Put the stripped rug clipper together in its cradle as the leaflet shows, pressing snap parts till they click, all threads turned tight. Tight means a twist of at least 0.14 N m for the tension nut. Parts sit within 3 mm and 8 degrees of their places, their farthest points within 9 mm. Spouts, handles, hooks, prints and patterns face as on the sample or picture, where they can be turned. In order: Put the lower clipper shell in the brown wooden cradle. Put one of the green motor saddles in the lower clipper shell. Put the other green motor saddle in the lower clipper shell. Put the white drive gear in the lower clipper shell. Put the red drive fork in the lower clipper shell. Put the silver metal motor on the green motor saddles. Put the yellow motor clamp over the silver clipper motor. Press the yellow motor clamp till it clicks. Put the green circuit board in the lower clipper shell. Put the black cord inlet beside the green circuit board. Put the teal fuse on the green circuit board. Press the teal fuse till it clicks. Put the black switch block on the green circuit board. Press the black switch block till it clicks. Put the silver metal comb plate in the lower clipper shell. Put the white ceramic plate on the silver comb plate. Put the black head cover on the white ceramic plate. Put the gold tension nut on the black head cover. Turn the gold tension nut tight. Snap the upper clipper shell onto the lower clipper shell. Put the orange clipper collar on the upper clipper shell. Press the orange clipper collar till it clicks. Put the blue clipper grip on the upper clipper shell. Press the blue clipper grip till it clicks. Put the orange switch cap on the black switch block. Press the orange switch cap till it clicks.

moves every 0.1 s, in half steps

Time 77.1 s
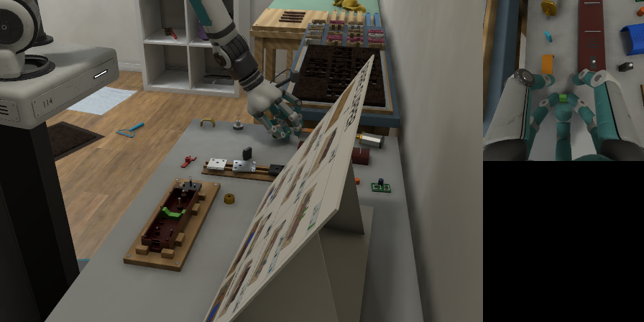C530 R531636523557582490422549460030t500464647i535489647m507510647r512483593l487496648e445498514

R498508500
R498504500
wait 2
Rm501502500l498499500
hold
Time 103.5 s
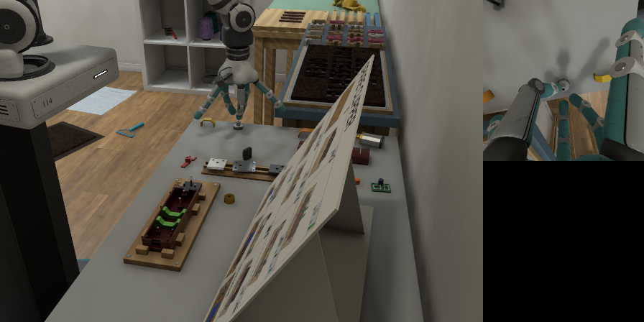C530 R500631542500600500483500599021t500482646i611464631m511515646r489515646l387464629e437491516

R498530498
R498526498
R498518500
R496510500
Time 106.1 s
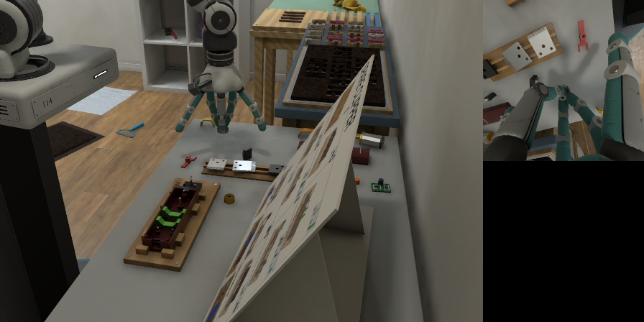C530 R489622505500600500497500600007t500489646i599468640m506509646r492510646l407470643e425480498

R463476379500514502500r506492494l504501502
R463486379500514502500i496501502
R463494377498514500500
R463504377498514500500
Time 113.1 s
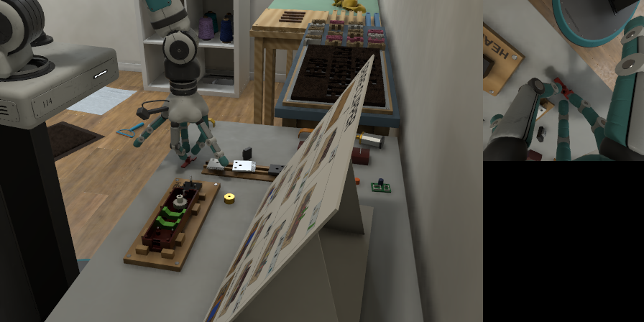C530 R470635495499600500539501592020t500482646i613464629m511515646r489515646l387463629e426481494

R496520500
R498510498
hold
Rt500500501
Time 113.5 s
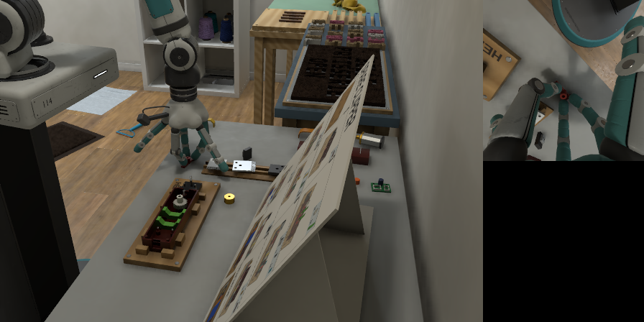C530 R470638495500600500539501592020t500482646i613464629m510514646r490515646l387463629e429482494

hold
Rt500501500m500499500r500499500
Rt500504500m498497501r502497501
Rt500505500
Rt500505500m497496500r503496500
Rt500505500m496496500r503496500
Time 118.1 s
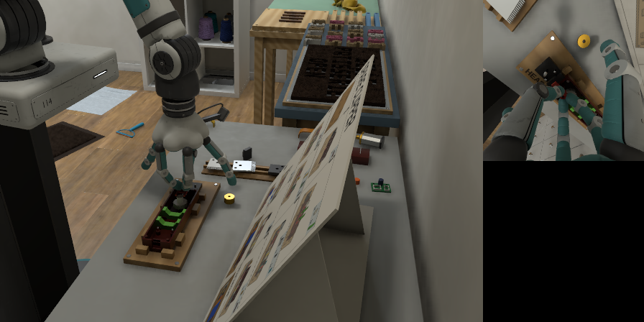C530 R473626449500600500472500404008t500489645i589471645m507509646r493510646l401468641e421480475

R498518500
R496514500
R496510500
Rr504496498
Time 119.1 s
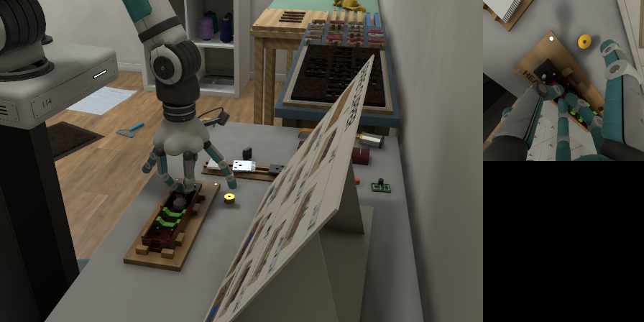C530 R474628448500600499472499404006t500487646i589471645m506508645r493508644l401468641e423481474

R496500500
R496490500
R496482500t500512493
R496480500
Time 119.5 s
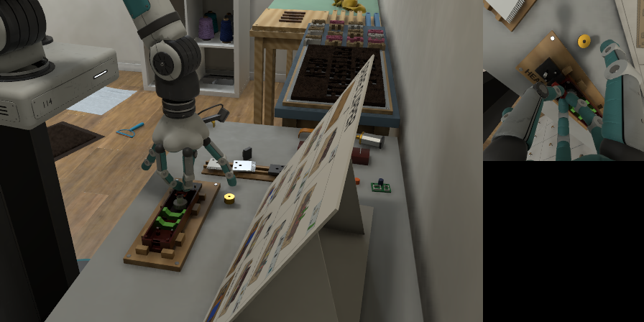C530 R473626449500600499472499404007t500489646i589471645m507509645r493510645l401468641e421480475

R498486500
Rt500509494m496493496r504493496
hold
hold
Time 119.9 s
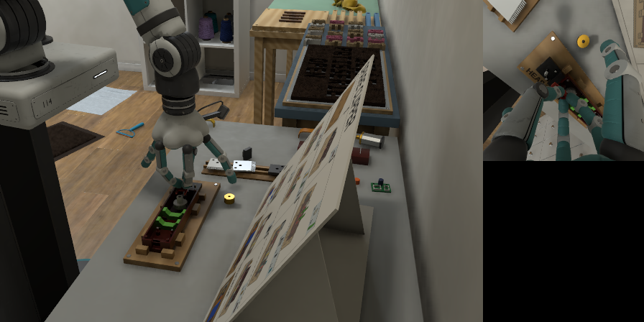C530 R473625449500600500472500404008t500489645i589471645m507509646r493510646l401468641e420480475

R496500498502504500500
R496502498502508500500
R496504498
R498504500
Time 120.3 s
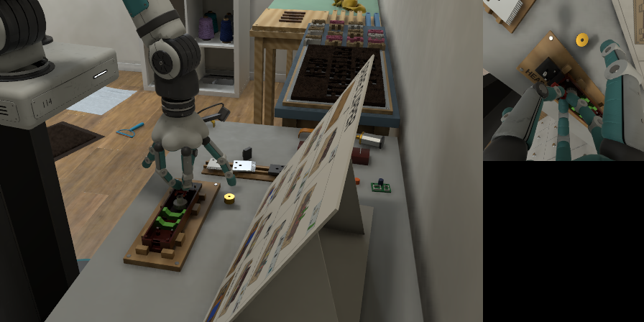C530 R473626448500600500469500405008t500489645i589471645m507509646r493510646l401468641e421480475

R498504500
R498506500
R498512500
R498516500
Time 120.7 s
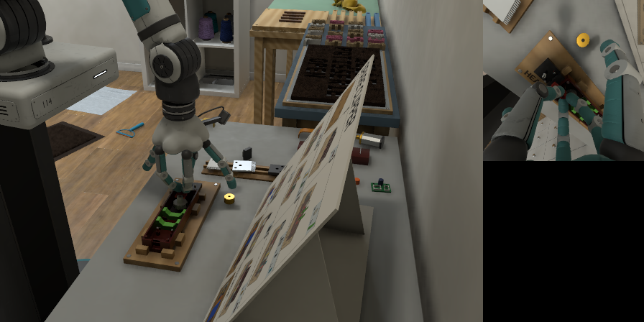C530 R473628448500600500469500405007t500489645i589471645m507509646r493510646l401468641e422481474

R498514500t500509496m494494496
R498506500
hold
hold
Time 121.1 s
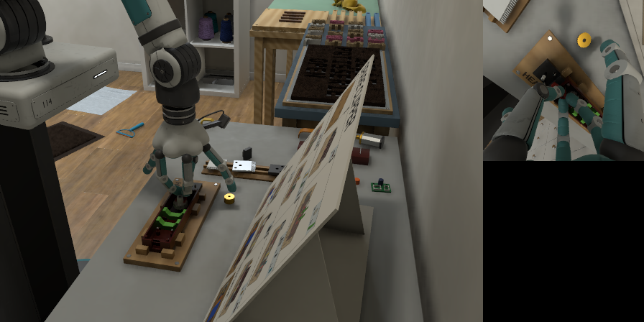C530 R473629448500600500469500405007t500489646i589471645m507510646r492510646l401468641e423482474

hold
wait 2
R498500500
hold
hold
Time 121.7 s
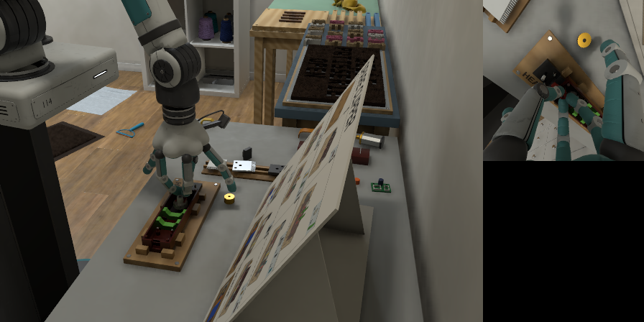C530 R473630448500600500469500405007t500489646i589471645m507510646r492510646l401468641e423482474

Rt500504498m497496498r503496498
Rt500499500m500499500r500499500l499500500
Rm500501500r500501500
Rt500499500m500501499r500500499
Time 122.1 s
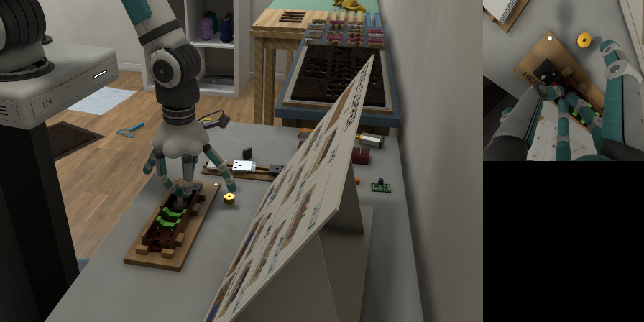C530 R473629448500600500469500405010t500488646i589471645m507511647r492511647l401468641e423482474

Rt500499500m501501499r499501499
Rt500498500l501500501
Rt500494500m503504500r497504500
Rt500493500m502503500r498503500l501500501
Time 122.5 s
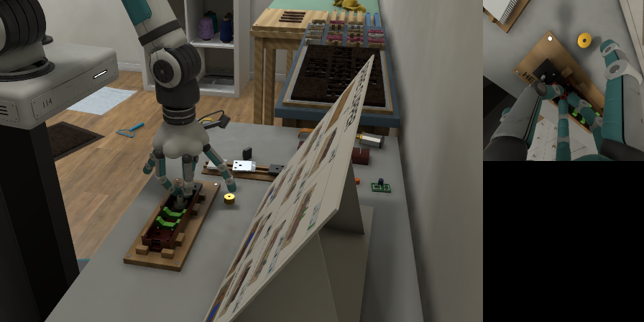C530 R473630448500600500469500405015t500486645i589471645m509513646r490513646l401468641e423482474

Rt500494501
Ri506498497l496499497
Ri514495492m501501501l491497493
Rt500500501i512496493
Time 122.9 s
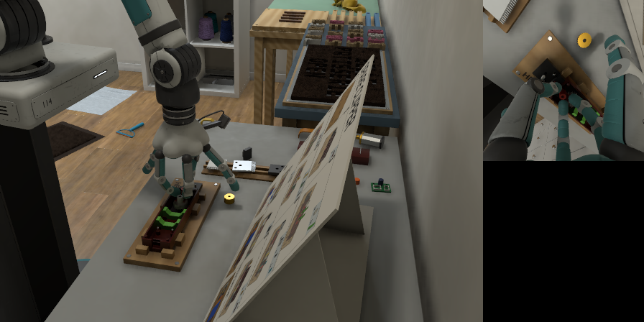C530 R473630448500600500469500405020t500481646i598468640m510514646r489515646l398467639e423482474

R498490500i509497495l495498496
R498478500t500501500l496499497
R496470500i505499496r500500501l496499496
R496470500t500500499i505499496l493498494
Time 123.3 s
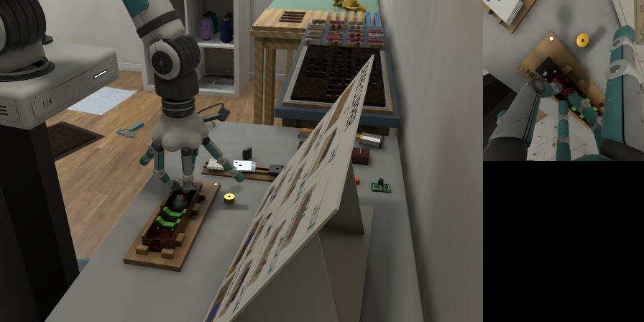C530 R473625449500600500469500405021t500482646i605466636m511515647r489515646l395466636e421480475

R498478500t500499500l493498494
Ri504499497l493498493
Ri504499497l496499497
Ri504499496l496499496
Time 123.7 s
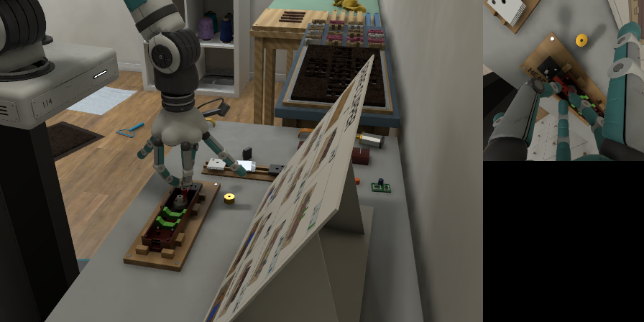C530 R473623449500600500469500405021t500481646i609465633m511515647r489515647l390464632e419479476

Ri504498496
R496498500l498499498
R492498499i503499497 B502501500
R488498497i504499496 B504502500
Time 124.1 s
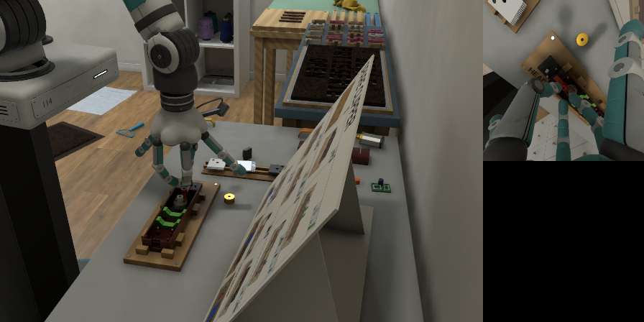C530 R473623449500600500469500405021t500481646i610464632m511515647r489515647l387463629e419479476

R484498497 B506504500
R480498497 B508505500
R476498496 B510506500
R474500496 B512506500
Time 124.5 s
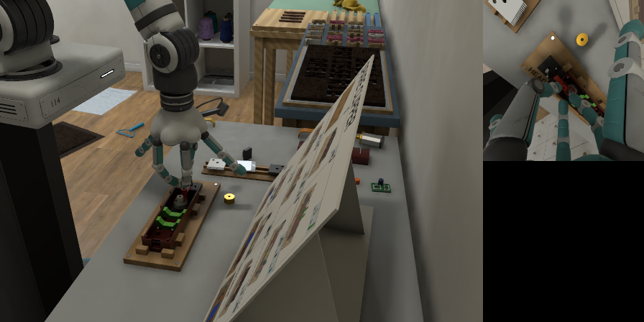C530 R473623449500600500469500405021t500481646i610464632m511515647r489515647l387463629e420478477

R470500496 B513506500
R468498496 B513507500
R466498495 B513508500
R466498495 B513508500
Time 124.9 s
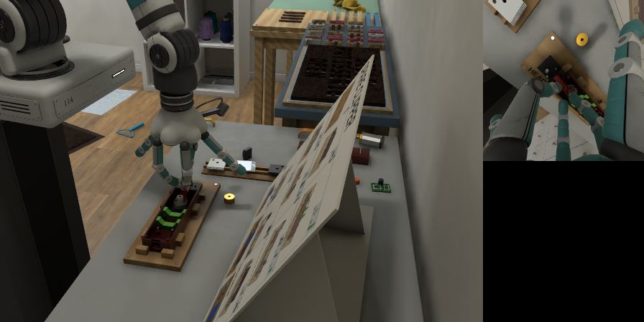C530 R473623449500600500469500405021t500481646i610464632m511515647r489515647l387463629e423477478

R468500496 B513507500
R470498496 B513507500
R472498496 B512506500
R474498496 B511506500
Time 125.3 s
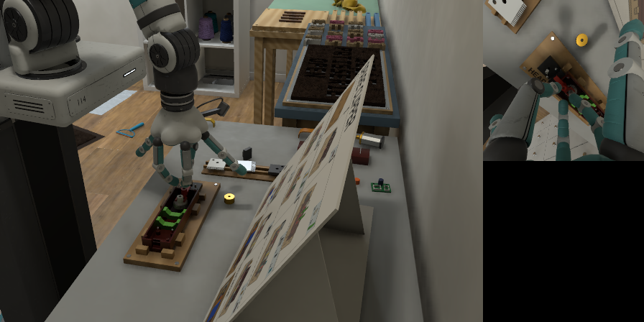C530 R473623449500600500469500405021t500481646i610464632m511515647r489515647l387463629e426475479

R476500496 B509505500
R482498497 B507504500
R486498499 B505502500
R490498499 B503501500
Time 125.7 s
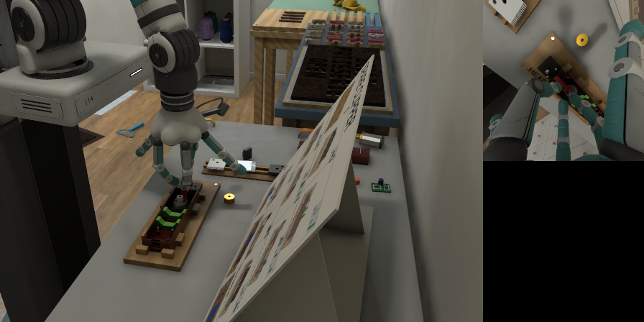C530 R473623449500600500469500405021t500481646i610464632m511515647r489515647l387463629e428475480

hold
hold
Rt500496500i507498493m504505500r497505500l498499497
Rt500488500m506508499r495508499l503501503
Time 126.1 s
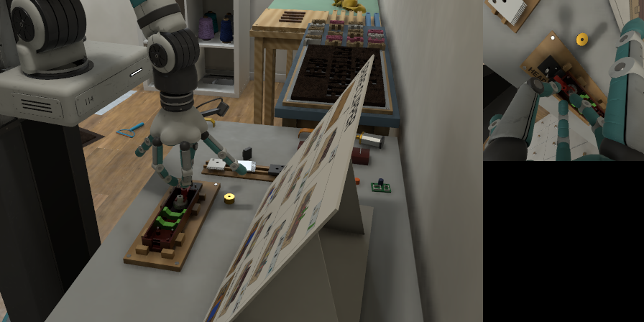C530 R473623449500600500469500405026t500479646i613464630m512517646r488517647l387463629e428475480

Ri506498493m506508500r494508500l516505513
Ri503499496m505507500r495507500l518506514
Rm503504501l519506513
Ri504499496l520507511
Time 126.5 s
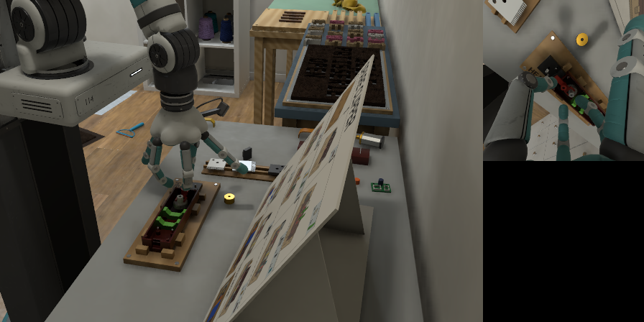C530 R473623449500600500469500405044t500469646i613463629m518524646r482524646l406469643e428475480

Rl521507509
Ri504498496l521507508
Ri500499499l517506505
Ri499500501l514504503
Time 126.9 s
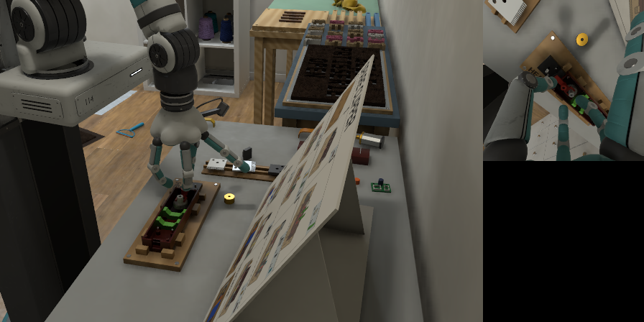C530 R473623449500600500469500405045t500469646i616462625m518525647r482525646l429477653e428475480

Ri497501503l510503501
Ri496502504l508502500
R500498502500498500500i497501502l507502500
R515498511500486500500i497501502l507502499
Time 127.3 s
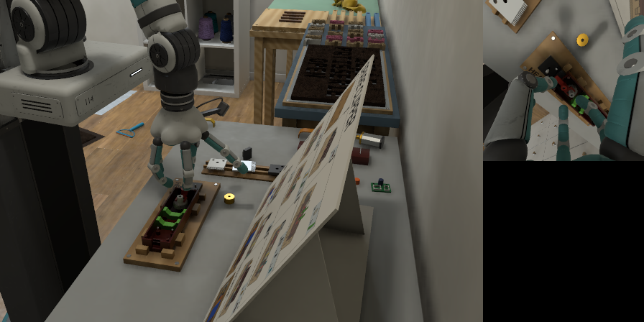C530 R473623449500600500470500404045t500469646i612464629m518525647r482525646l440480653e428475480

R536498523500472500500l507502499
R561498537500454500500l506502499
R581498548500438498500l506502498
R592498557502428498500l506502498
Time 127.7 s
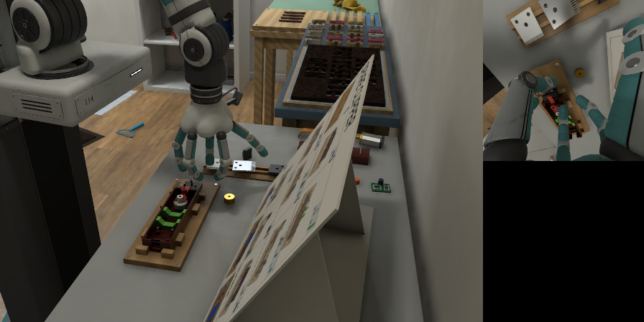C530 R488623458500600500508500400045t500469646i611464629m518525647r482525646l448483651e434476482

R598496561502424500500l506502498
R600496562500424500500l507502497
R598496561500424498500l506502497
R598496559502424498500l506502497
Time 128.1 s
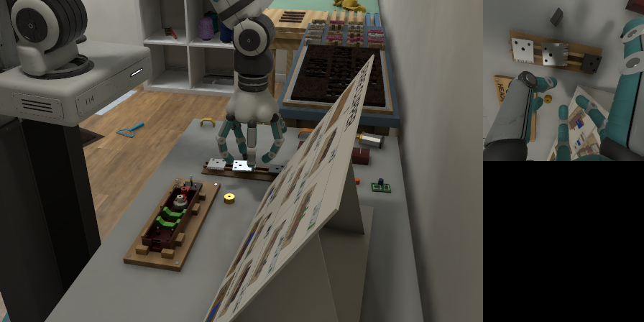C530 R510622471499600500561500421045t500469646i611464629m518525647r482525646l457486648e445481486

R598496559502424498500
R598496559502424498500l502501499
R598496561502424498500
R598496561502424498500
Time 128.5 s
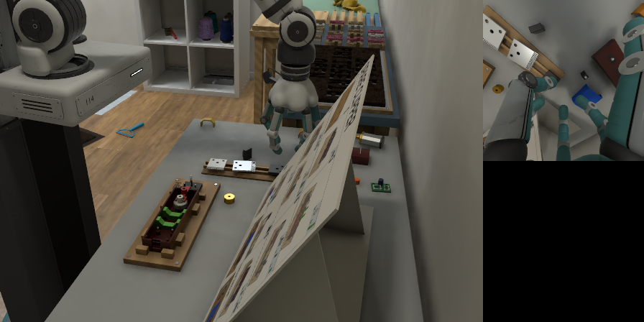C530 R532622485499600500594501467045t500469646i611464629m518525647r482525646l459487647e457488491

R598496559500424498500
R598496559500424498500
R598496559502424498500
R598496559502424498500
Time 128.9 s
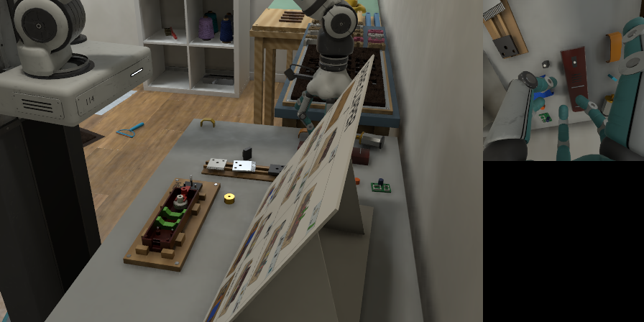C530 R554621498499600500597501524045t500469646i611464629m518525647r482525646l459487647e469498497

R598496559500424498500
R598494559500424498500
R596494559500426498500
R586498553500432498500
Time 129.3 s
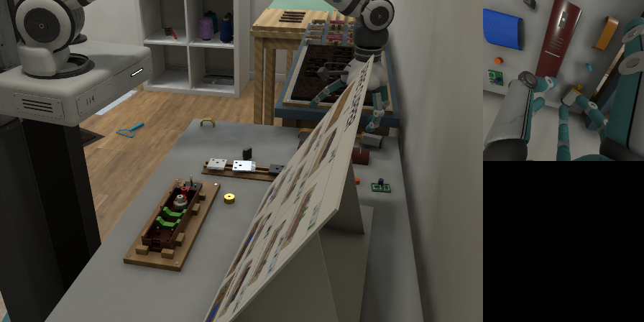C530 R575621511499600500570501572045t500469646i611464629m518525647r482525646l459487647e481515503

R577502546500440498500
R554514532502458498500
R527530516502480498500
R508526505500494498500
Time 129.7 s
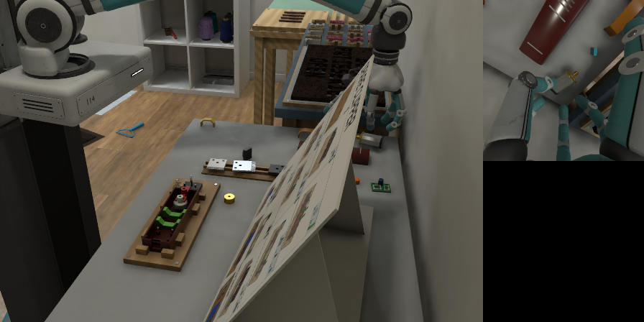C530 R585626517499600500549501587045t500469646i611464629m518525647r482525646l459487647e488532506

hold
R498498498500500498500
hold
hold
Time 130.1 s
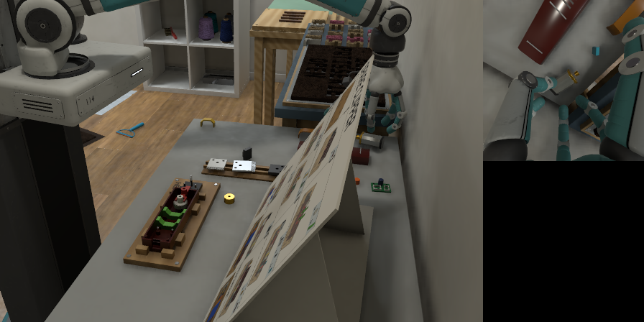C530 R585627517500600500549500587045t500469646i611464629m518525647r482525646l459487647e488533506

R496508500
R496524500
R496532498
R498530498500498498500
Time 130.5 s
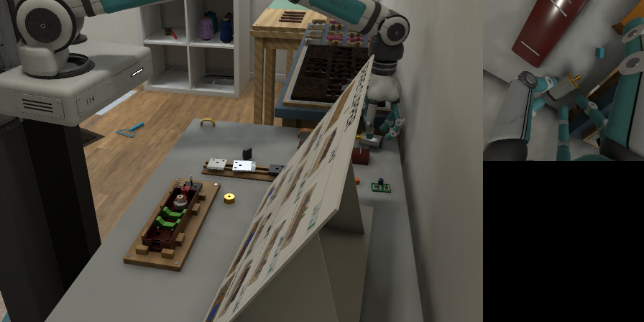C530 R585632517500600500549500587045t500469646i611464629m518525647r482525646l459487647e489535506

R498524498
R496520500
R496512500
hold
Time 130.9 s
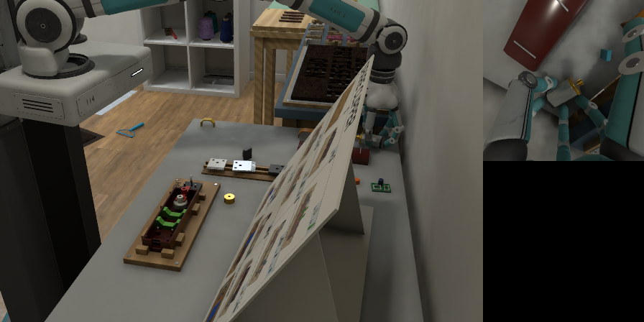C530 R585636517500600500548500588045t500469646i611464629m518525647r482525646l459487647e489538507

hold
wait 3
R498496498
R498494498
hold
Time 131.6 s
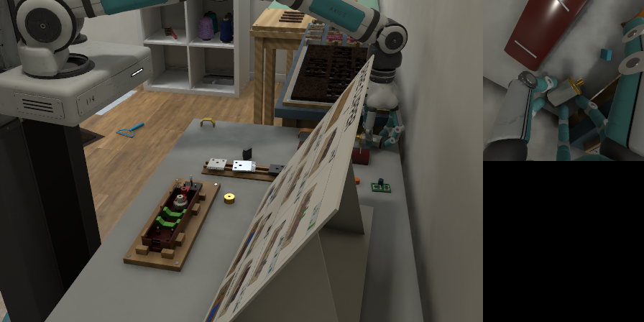C530 R585636517500600500548500588045t500469646i611464629m518525647r482525646l459487647e489538506

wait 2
Rt500504501m498497500r502497500
hold
Rt500505501
Rt500506499m498497500r502497500
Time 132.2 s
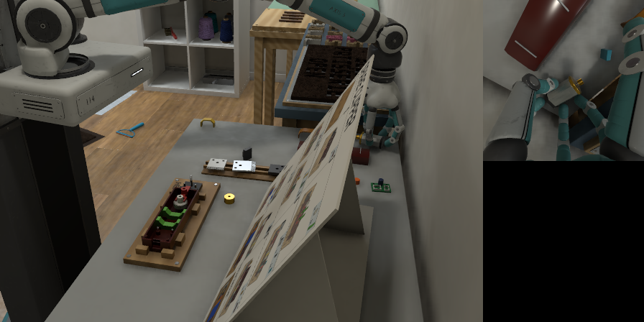C530 R585636517500600500548500588039t500473647i611464629m516522647r484522646l459487647e489537506

Rm498497500
Rm498497500r502497500
Rt500503499m498497499r502497500
Rt500504499m497497499
Rt500505499m497497499
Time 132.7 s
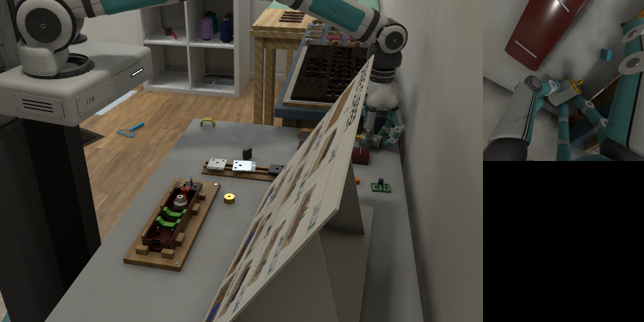C530 R585636517500600500548500588032t500477647i611464629m514520647r486520647l459487647e489537506

Rt500506499r502497500
Rt500507498m498496499
Rm499495499
R496494498t500506497m499494498r503495498
R492474497500502500500
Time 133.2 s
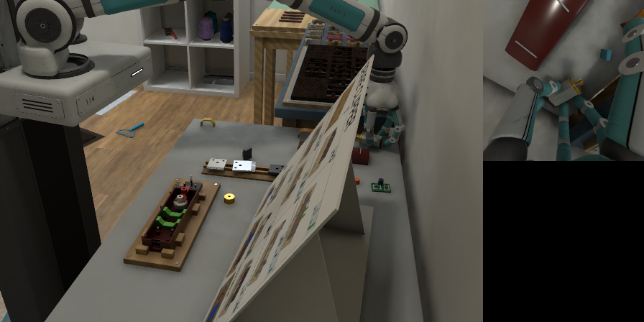C530 R585636517500600500548500588031t500478647i611464629m514520648r486520648l459487647e489537506

R484452495
R461450485500508500500
R436462475500514500500
R418472468500516500500
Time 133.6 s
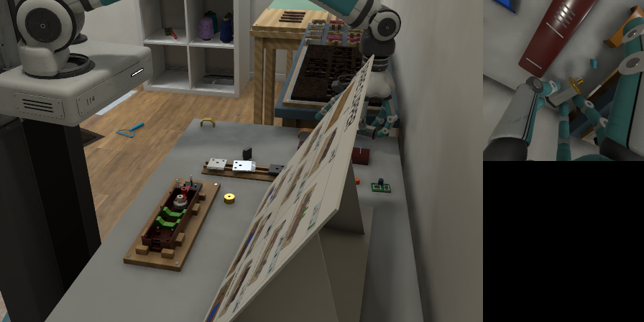C530 R577627514500600500553500585031t500478647i611464629m514519648r487520648l459487647e484522505

R405478463500520500500
R393484460500522502500
R383484457500524502500
R377484455500524502500
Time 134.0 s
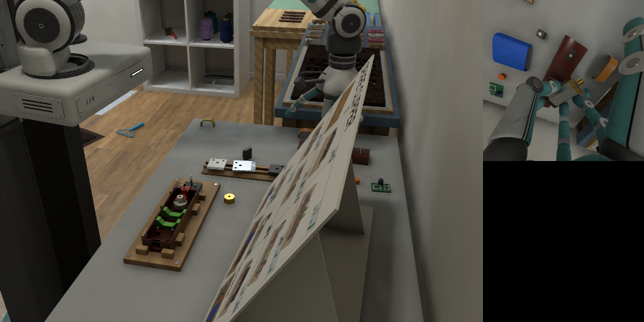C530 R555624506501600500566500575031t500478647i611464629m514519648r487520648l459487647e472501501

R377484453500524502500
R377486455500524502500
R377486455500526502500
R377484453500526502500
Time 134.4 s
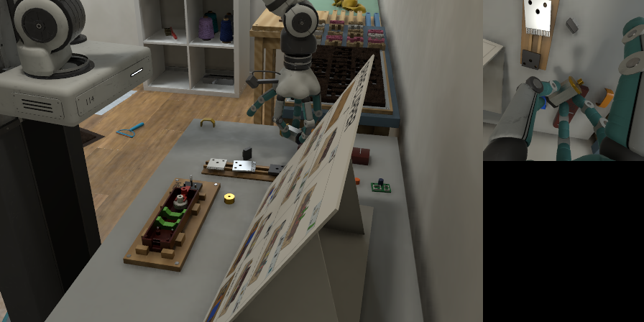C530 R529621496501600500579500562031t500478647i611464629m514519648r487520648l459487647e456487497

R379484451500526502500
R379486449500526502500
R386488439500528500500
R395488426500532500500
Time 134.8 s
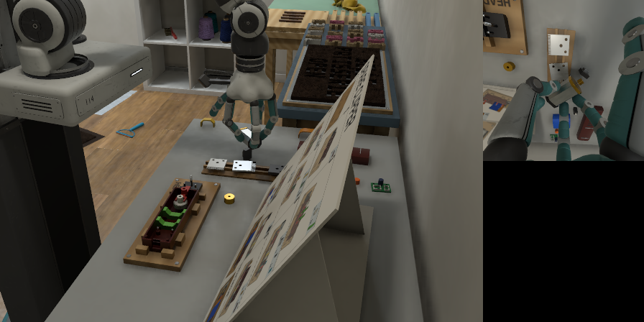C530 R504618484501600500590499544031t500478647i611464629m514519648r487520648l459487647e439477492

R406490411500534502500
R419494400500536502500
R430498390500538502500
R438498385500540502500
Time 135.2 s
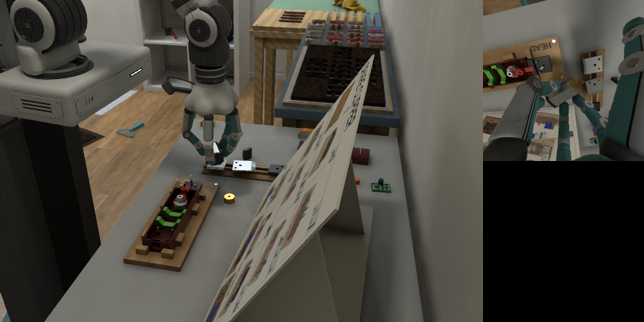C530 R486617464501600501598499519031t500478647i611464629m514519648r487520648l459487647e428474487

R441498381498540502500
R443498381498540502500
R444502386498538502500
R450506396498534502500
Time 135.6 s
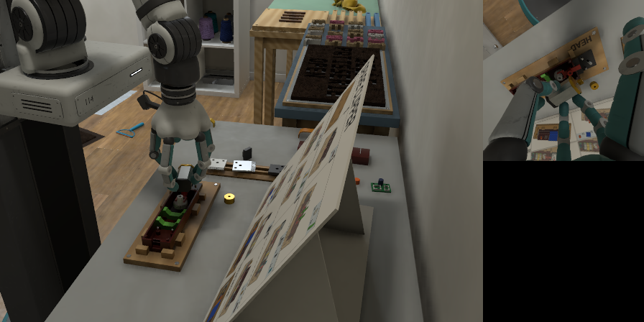C530 R473617439501600501599500489031t500478647i611464629m514519648r487520648l459487647e425474479

R467522431498524502500
R484534467
R497524490498502500500
R500508498
